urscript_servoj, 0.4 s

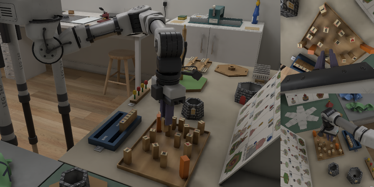R joints -44 104 89 101 76 88 -110, 743 -63 83, 1 0 -100, 80 -60 1, 15. Torso joints 519. Camera 987 -705 495, -41 80 -43, 89 46 0
servoj([-0.7740, 1.8146, 1.5486, 1.7620, 1.3340, 1.5417, -1.9204])
rq_move(221)
set_torso([0.519])

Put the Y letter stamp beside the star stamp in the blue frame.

servoj([-0.7993, 1.7970, 1.4440, 1.8600, 1.3162, 1.6231, -1.3629])
rq_move(255)
